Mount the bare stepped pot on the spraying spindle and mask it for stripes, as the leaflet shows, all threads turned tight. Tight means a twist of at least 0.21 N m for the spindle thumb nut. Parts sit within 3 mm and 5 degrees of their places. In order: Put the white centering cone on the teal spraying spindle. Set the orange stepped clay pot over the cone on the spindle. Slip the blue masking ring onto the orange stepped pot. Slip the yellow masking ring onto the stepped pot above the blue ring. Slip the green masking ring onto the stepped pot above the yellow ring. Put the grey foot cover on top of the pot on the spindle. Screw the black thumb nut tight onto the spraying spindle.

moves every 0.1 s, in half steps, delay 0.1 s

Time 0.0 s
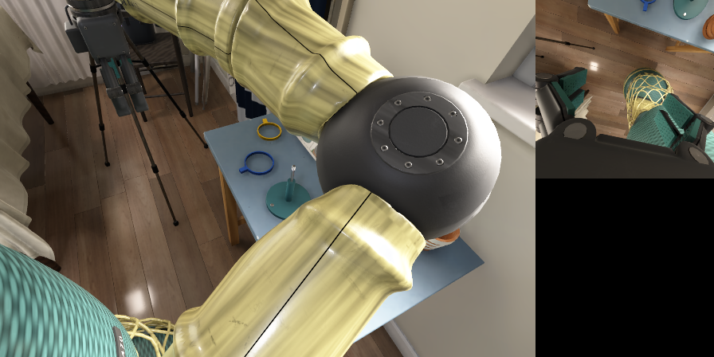C552 R436586364500600501543501410112e524540282

hold
B500500506
B500500521
R498500501 B500500538
R496500502 B500500550
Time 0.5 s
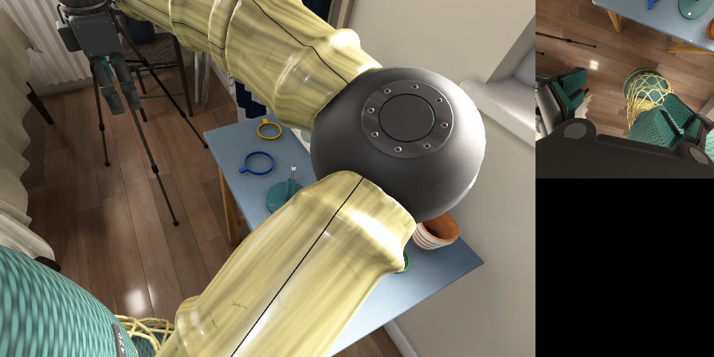C552 R431586365500600501547501412112e523540285

R496500502 B500500554
B500500549
B500500535
B500500516
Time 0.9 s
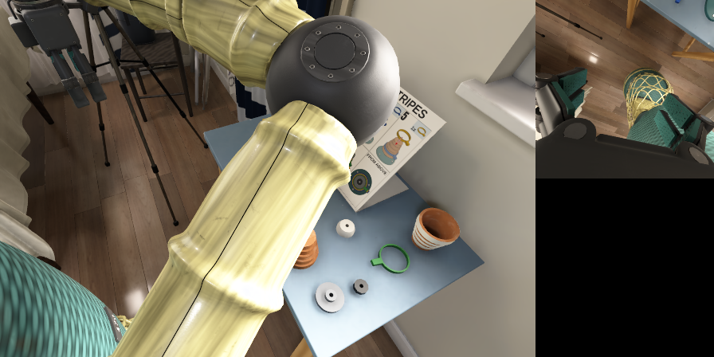C552 R411586369500600501560500420112e515540303

R504498498
R504500498
hold
hold
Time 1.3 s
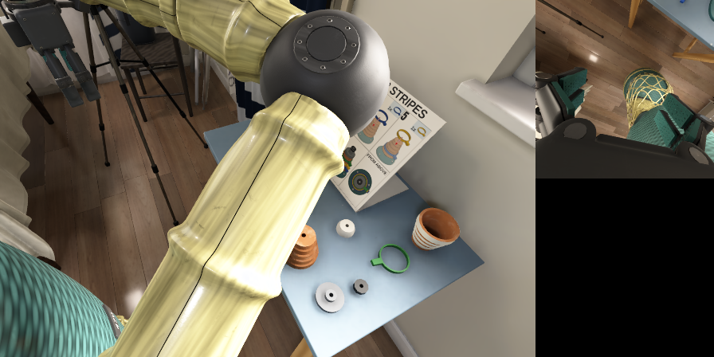C552 R410586369500600501561500421112e513540306

hold
R507502497
R520506495
R546512490
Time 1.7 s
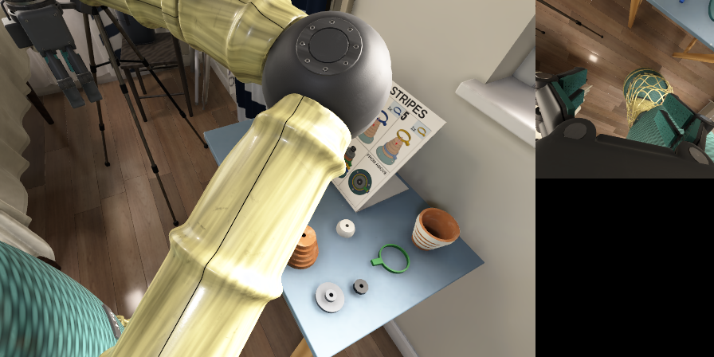C552 R412587368500600501561500421112e515541305

R571518483
R597526477
R612532475
R616534471
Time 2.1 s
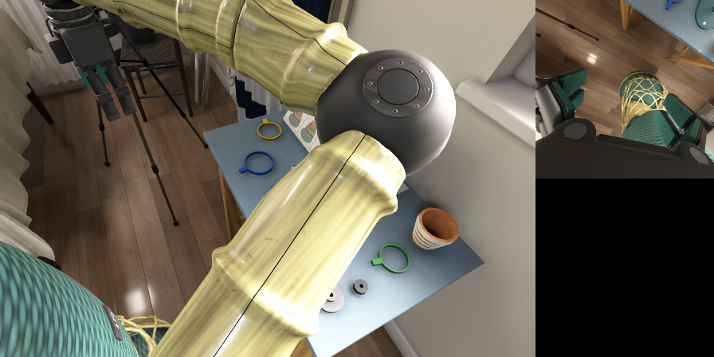C552 R432592364500600501561501421112e532547295

R616532471
R617532473497502499500
R617532473497502499492
R617534473
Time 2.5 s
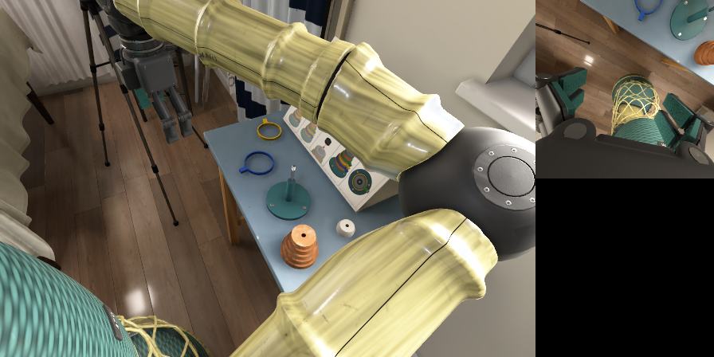C552 R455598359500600501561501421112e546553284

R617532473499502498483e565542422
R616532471
R617534473499502498490
R615532474
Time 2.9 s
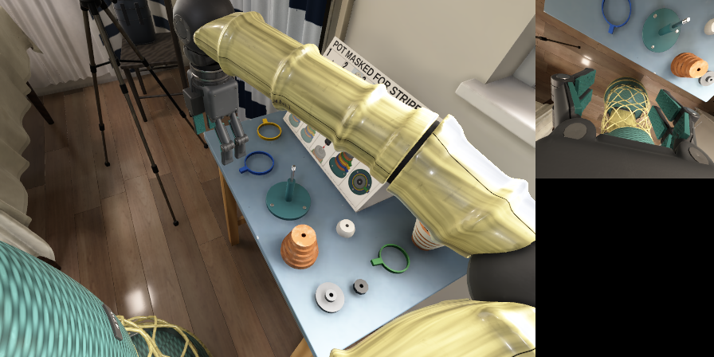C552 R482606353500600501560501420092e561562266

R615532472500500500490
R616532471e538542419
R619532472499502498496e531540424
R615532474
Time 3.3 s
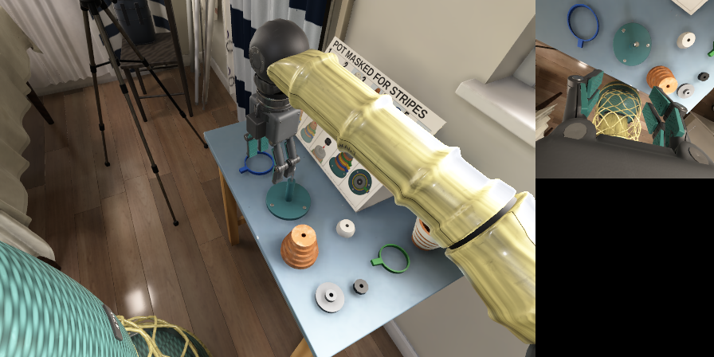C552 R508613347499600501560501420073e571571248

R615532474
R617534473
R615536474
R610546476499502498500e514536443
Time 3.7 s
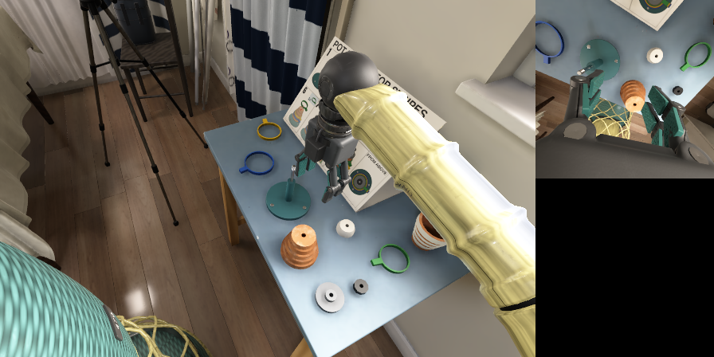C552 R538622341500600500559500419072e577579228

R599560477e511544453
R578576482e508544465
R552584489e506542475
R527570496e504534489
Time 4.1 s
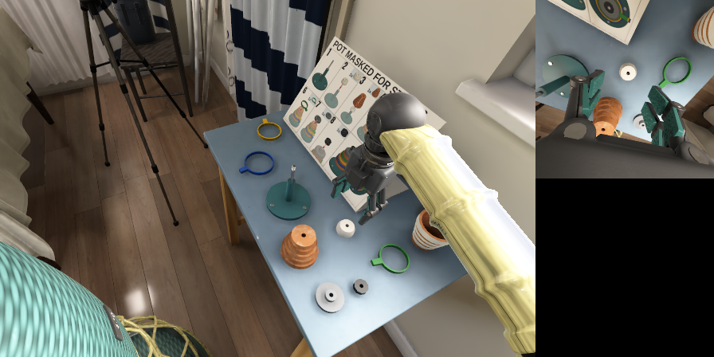C552 R554635338500600500558500419072e579587220

R508548498
R500526500
R498514501
hold
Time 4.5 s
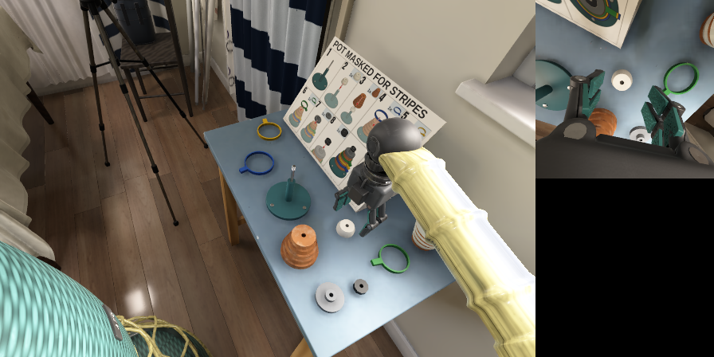C552 R557645337500600500558500419072e580593218

hold
hold
R497500503
hold
hold
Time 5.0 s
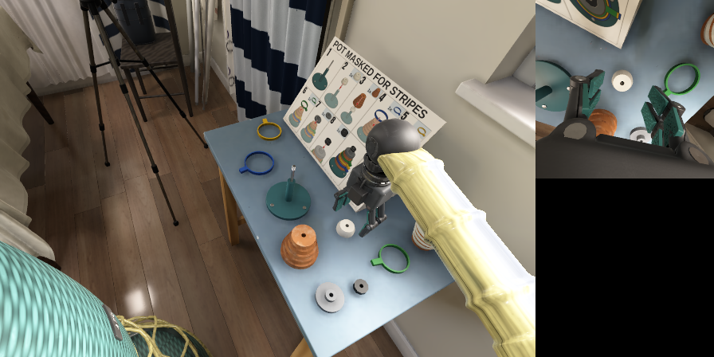C552 R557645337501600500558500419072e580593219

hold
R500508500
R499520498
R497536499
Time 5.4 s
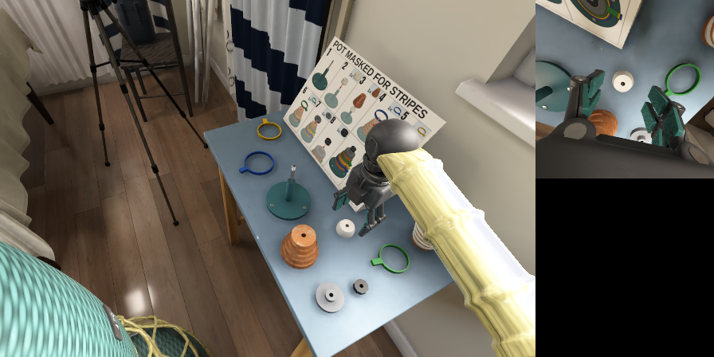C552 R557647338501600500558500419072e580593219

R496548502501500502500
R495548502
R496540502
R496526502e500518504
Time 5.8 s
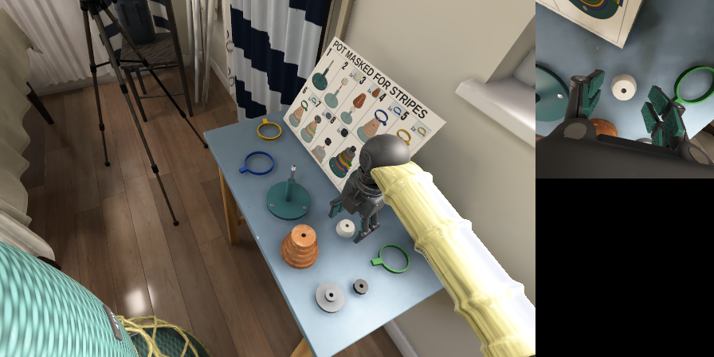C552 R556655338500600500558500419072e580597219

R496516502e500516504
R498508501
hold
R500500500
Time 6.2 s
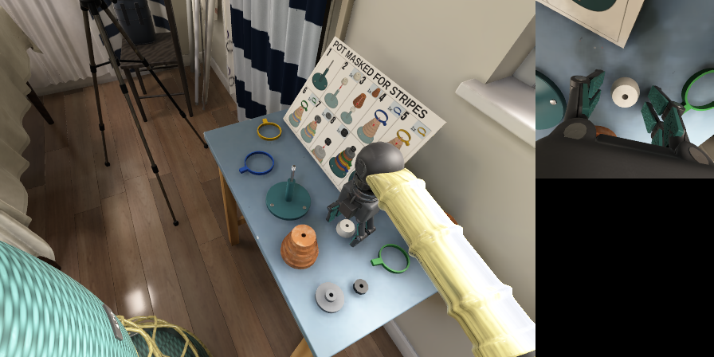C552 R556660338500600500558500419072e580600219

R500498500500500500462
hold
hold
hold
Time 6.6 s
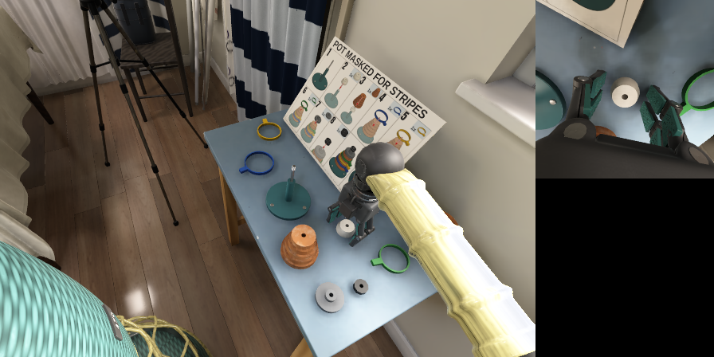C552 R556660338500600500558500419059e580600219

hold
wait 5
R499500503
hold
hold
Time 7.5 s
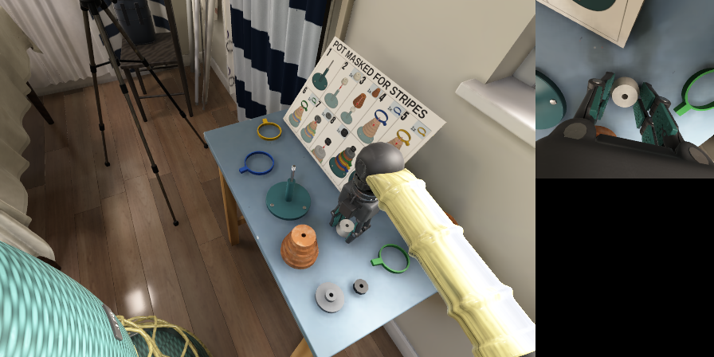C552 R556660338500600500558501419044e580600219

hold
R500492500
R500478500
R498450501
R495422502
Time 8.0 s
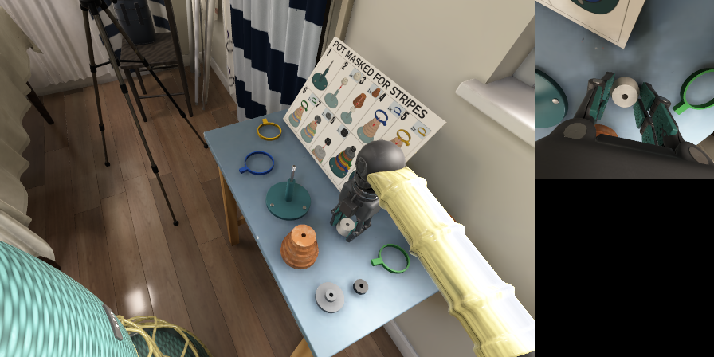C552 R556656338500600500558501419044e580597219

R482400513e496454520
R463388526e493450534
R442396537e490448551
R425410548e486452570
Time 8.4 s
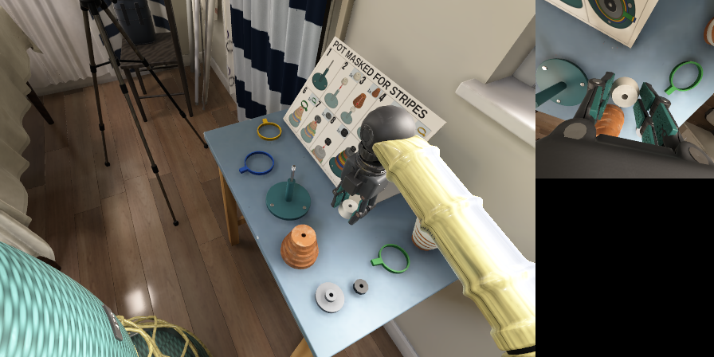C552 R552637341500600501559501419044e579589223

R413428555e482458581
R408440559e477458585
R408450558500500500500e475464584
R416460552
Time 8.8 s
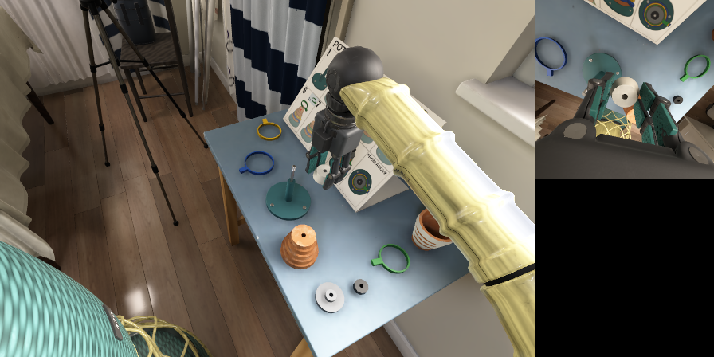C552 R533620352500600500558500419044e575578239

R443492535
R473520519500500500500
R492526506
R498516501
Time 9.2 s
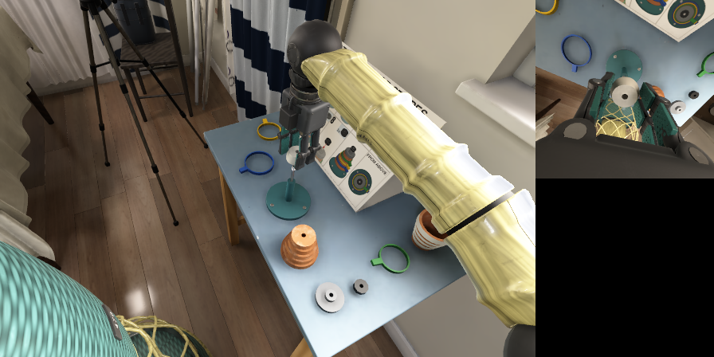C552 R520618360500600499558499419044e571576252

hold
hold
hold
R500500500
hold
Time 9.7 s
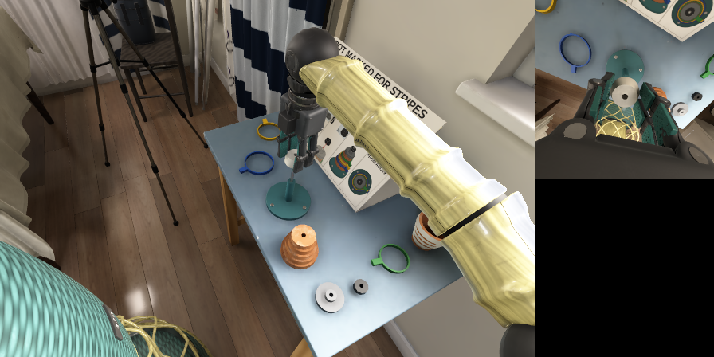C552 R519620360500600500558500419044e571576251

hold
R501502497
R501506497
R501508497
R499510498
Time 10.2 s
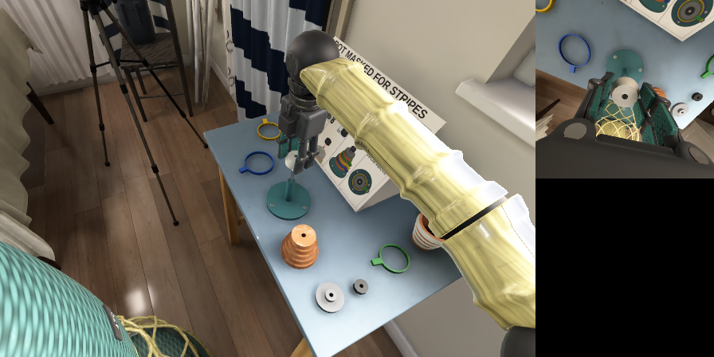C552 R520621359500600500558500419044e571576251

R499512498
R500512500
R500510500
R500510500
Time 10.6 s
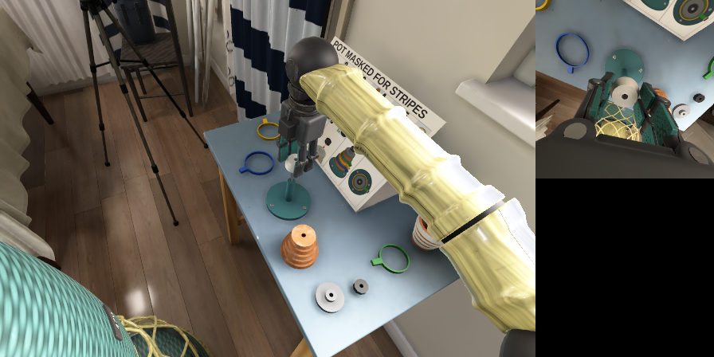C552 R520623359500600500558500419044e572578251

R500512500
R500514500
R500512500
R500510500
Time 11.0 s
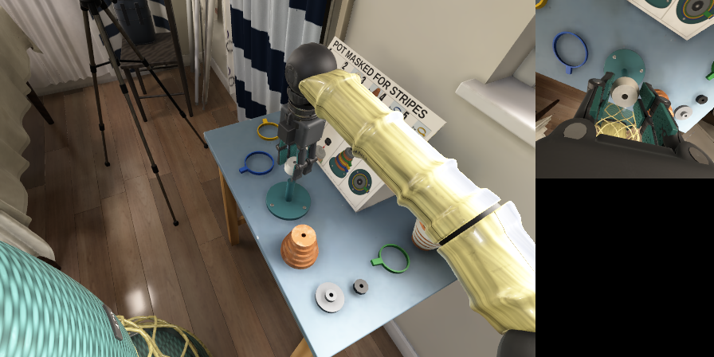C552 R520626359500600500558500419044e572579251

R500510500
R500510500
R500510500
R500510500
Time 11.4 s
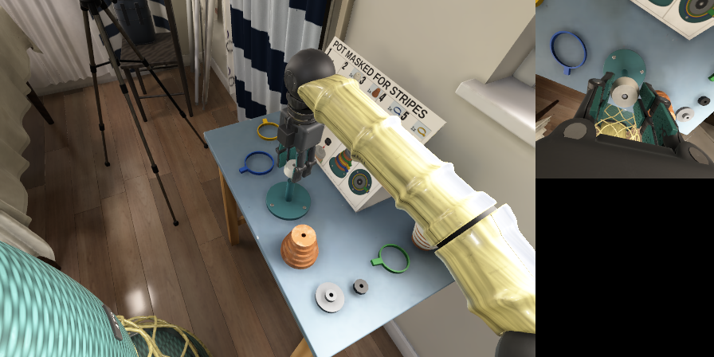C552 R520628359500600500558500419044e572580251

R500510500
R500512500e502510499
R502512499e502512499
R502510499e502510499
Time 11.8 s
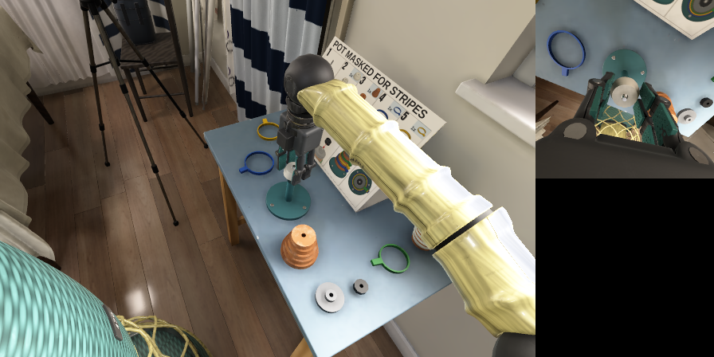C552 R520630359500600500558500419044e572581251

R500510500
R500512500
R500512500
R500510500
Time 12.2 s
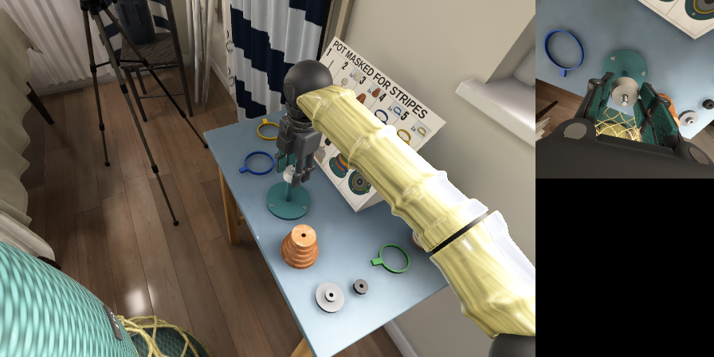C552 R520633359500600500558500419044e573583251

R500510500
R500510500
R500510500
R500510500
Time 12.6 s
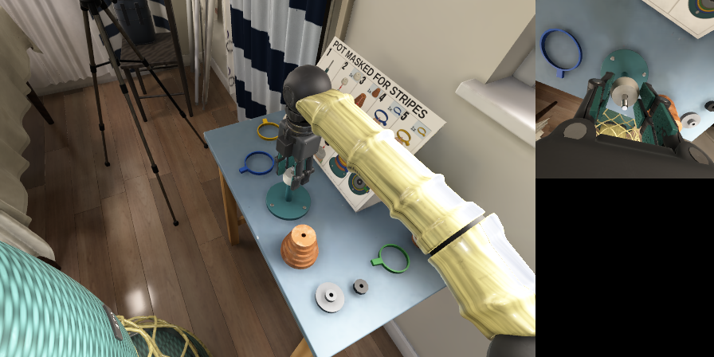C552 R520635359500600500558500419044e573584251

R500510500
R500510500
R500512500
R500512500
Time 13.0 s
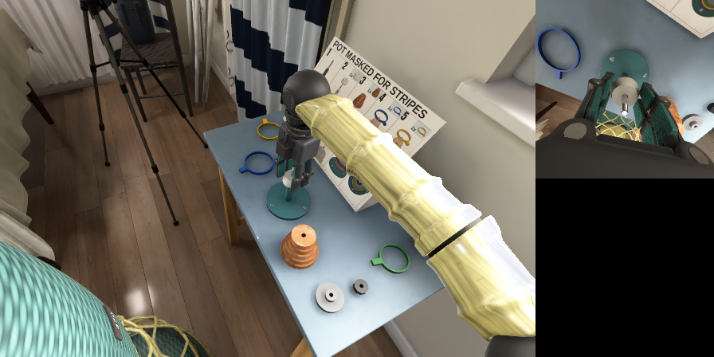C552 R520637359500600500558500419044e573585251

R500516500
R500500500
hold
hold
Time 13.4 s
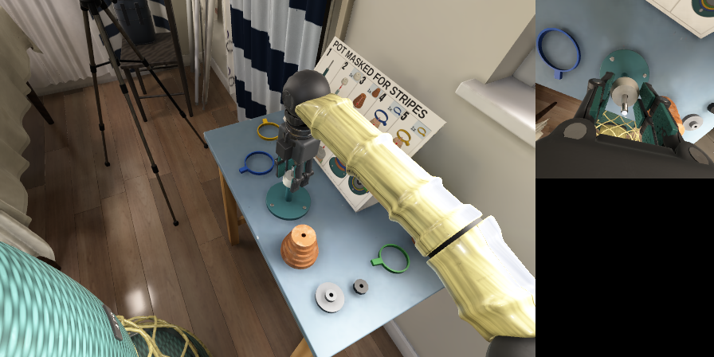C552 R520637359500600500558500419044e573585251

hold
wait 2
R500500500500500500520
hold
hold
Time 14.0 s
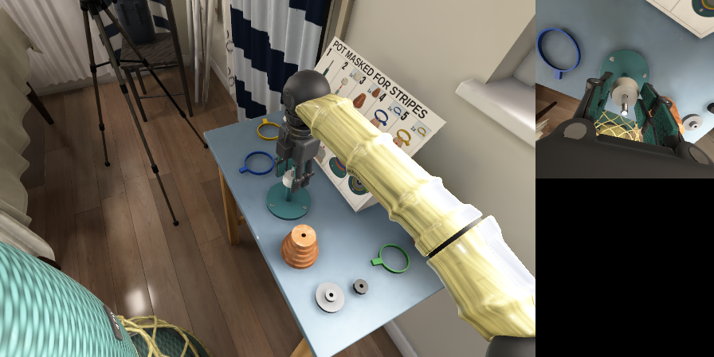C552 R520637359500600500558500419056e573585251

hold
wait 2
R498492501
R500478500
R501450493500502500500
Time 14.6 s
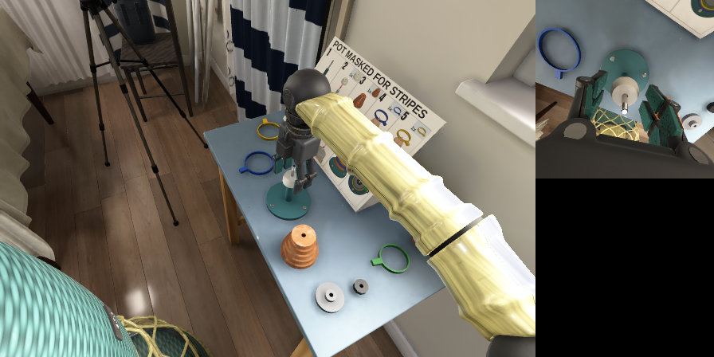C552 R520636359500600500558500419064e573585251

R502428479500508500503
R506424445500524500500
R512438411500540500515e515468416
R515470388500548500500e519486392
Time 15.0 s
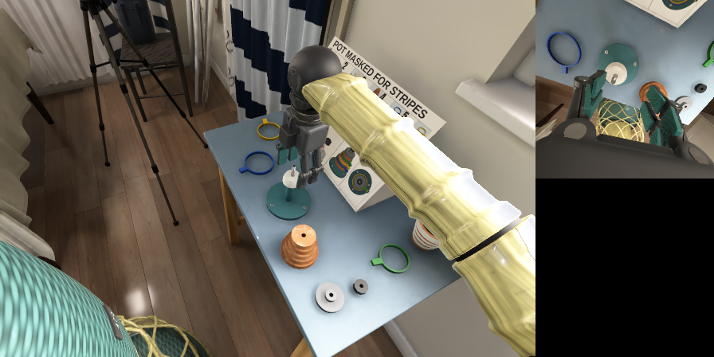C552 R521622351500600500547500412070e573577245

R516506381498552501500e517500384
R513544393498550501500e515520394
R510564416498544501500
R504564452498530501500
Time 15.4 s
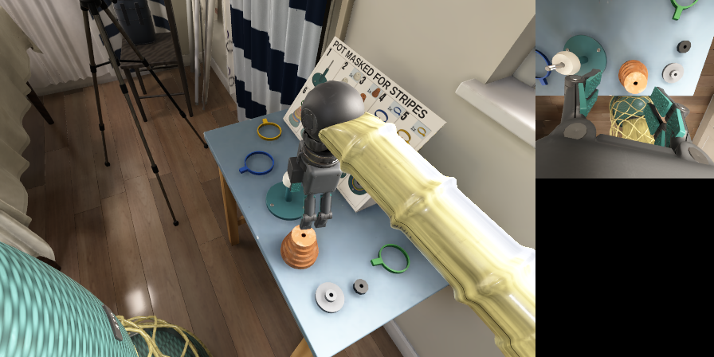C552 R524625327500600501512501401079e577577221

R502550479497514499500
R499530494497506499500
R499514498
R498506501
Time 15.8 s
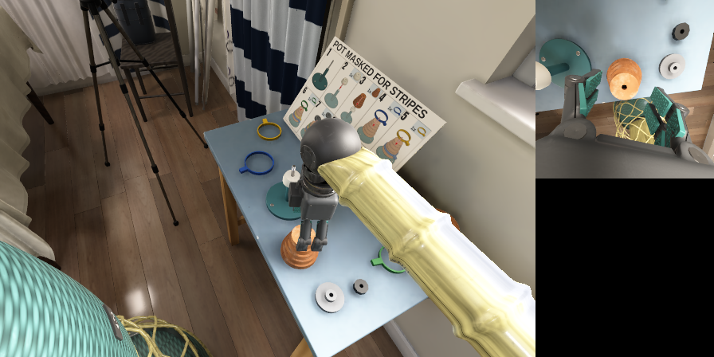C552 R525635322501600500501500400079e579581214

hold
hold
hold
hold
R500510500
